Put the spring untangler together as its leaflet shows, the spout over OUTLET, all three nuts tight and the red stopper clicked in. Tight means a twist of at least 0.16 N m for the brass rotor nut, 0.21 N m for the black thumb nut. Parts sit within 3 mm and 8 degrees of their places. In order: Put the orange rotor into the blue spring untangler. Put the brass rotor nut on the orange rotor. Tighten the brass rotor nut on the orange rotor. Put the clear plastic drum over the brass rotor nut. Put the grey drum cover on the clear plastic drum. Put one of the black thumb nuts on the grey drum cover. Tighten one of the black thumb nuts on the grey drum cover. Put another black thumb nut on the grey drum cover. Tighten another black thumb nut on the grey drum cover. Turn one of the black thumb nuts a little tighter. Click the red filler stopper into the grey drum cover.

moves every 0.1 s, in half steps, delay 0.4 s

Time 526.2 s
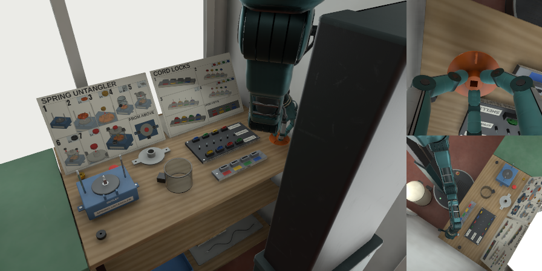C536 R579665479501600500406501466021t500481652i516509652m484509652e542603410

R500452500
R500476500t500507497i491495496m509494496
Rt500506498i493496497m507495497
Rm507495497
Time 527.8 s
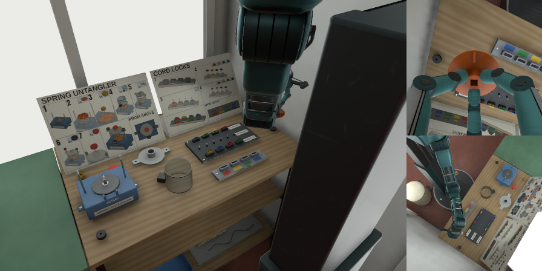C536 R564639483500600500410500456021t500481653i516509652m484509652e534601414

R497500499m507495497 B500500580
B500500582
B500500584
R500500500 B500500584
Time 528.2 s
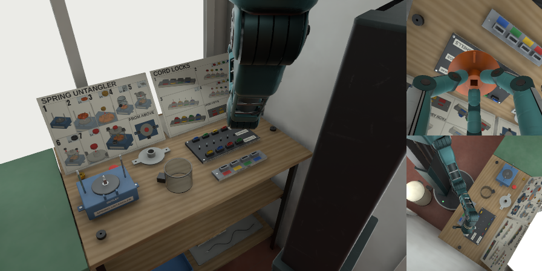C536 R537639485501600500421500439021t500481653i516509652m484509652e521601411

B500500584
Rm507495496 B500500582
Rm507495496 B500500579
Rm507495497 B500500575
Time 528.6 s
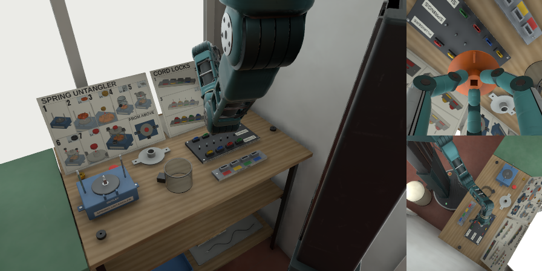C536 R504639481501600500438500422021t500481653i516509652m484509652e507601405

R502500499501500502500m506495497 B500500569
Rm506495497 B500500563
Rm507495497 B500500556
R501498502m507495497 B500500549
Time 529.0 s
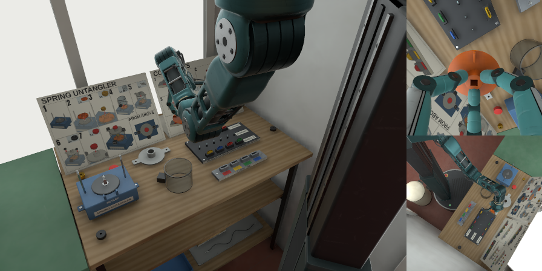C536 R474639469501600500458500409021t500481653i516509652m484509652e494601396

Rm507495497 B500500540
Rm507495497 B500500530
Rm506495497 B500500521
R503500501m506494496 B500500511
